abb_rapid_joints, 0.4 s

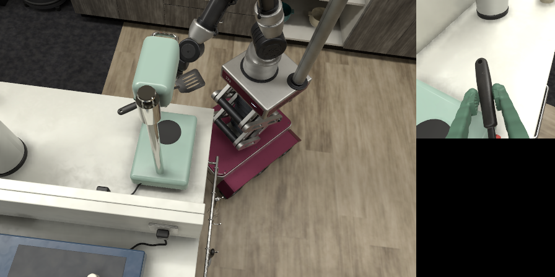R joints 30 12 28 129 59 -14 121, 585 -67 451, 71 -16 -68, -17 -98 5, 20. Torso joints 152. Camera 844 520 1412, -33 -31 -89, -78 63 7
MoveAbsJ [29.7,11.8,28.4,128.9,58.6,-13.5,121.1], vmax, fine, tool0;
g_MoveTo 19.9;
Set_torso [151.9];

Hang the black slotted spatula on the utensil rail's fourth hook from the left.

MoveAbsJ [19.4,5.5,34.2,138.8,67.7,-26.1,131.4], vmax, fine, tool0;
g_MoveTo 0.0;
